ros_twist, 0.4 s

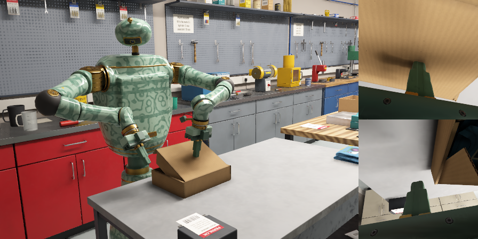R 381 -191 132, 59 11 -80, -15 99 3, 0. L 435 22 126, -15 -5 -99, 0 100 -5, 0. Base. Camera 1384 -855 525, -75 63 -19, 65 76 -4

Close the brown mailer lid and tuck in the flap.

right_twist: {linear: {x: -0.004, y: 0.025, z: 0.049}, angular: {x: -0.06, y: 0.65, z: -0.12}}
right_gripper: {position: 0.000}
left_twist: {linear: {x: -0.005, y: 0.000, z: -0.009}, angular: {x: 0.00, y: 0.00, z: 0.00}}
left_gripper: {position: 0.000}
cmd_vel: {linear: {x: 0.000, y: 0.000}, angular: {z: 0.000}}
